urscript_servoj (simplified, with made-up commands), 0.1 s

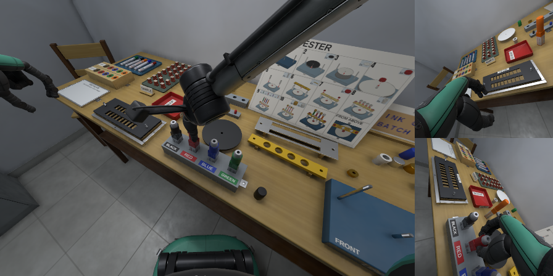R joints 159 6 -134 124 83 -38 105, 432 29 118, -1 0 -100, 98 19 -1, 20, tips 15 30 124, 24 64 125, 6 65 125, -10 42 56, -22 41 51. L joints 121 94 -93 109 92 -70 4, 485 424 205, 0 0 -100, -98 19 0, 47, tips 15 -16 124, 24 -77 125, 7 -78 126, -10 -40 66, -21 -39 60. Torso joints 188. Base. Camera 168 -4 427, 63 -2 -78, -3 -100 0
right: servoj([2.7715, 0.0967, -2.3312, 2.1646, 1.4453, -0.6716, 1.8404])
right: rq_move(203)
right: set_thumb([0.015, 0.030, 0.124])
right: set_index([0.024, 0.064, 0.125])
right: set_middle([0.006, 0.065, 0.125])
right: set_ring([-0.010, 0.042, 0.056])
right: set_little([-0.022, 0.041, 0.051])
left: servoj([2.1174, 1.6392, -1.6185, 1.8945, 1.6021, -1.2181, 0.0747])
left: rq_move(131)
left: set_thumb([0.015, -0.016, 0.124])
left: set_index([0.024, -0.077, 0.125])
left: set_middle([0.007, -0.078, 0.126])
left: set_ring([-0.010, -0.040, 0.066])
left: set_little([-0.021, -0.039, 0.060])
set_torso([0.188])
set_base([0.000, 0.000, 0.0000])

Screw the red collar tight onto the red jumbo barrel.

right: servoj([2.6012, 0.0735, -2.1602, 2.0473, 1.5684, -1.1191, 2.1084])
right: rq_move(242)
right: set_thumb([0.017, 0.043, 0.120])
right: set_index([0.023, 0.057, 0.123])
right: set_middle([0.006, 0.057, 0.122])
left: servoj([2.1189, 1.6385, -1.6170, 1.8939, 1.6027, -1.2200, 0.0751])
left: set_thumb([0.016, -0.016, 0.124])
set_base([0.000, 0.000, 0.0002])
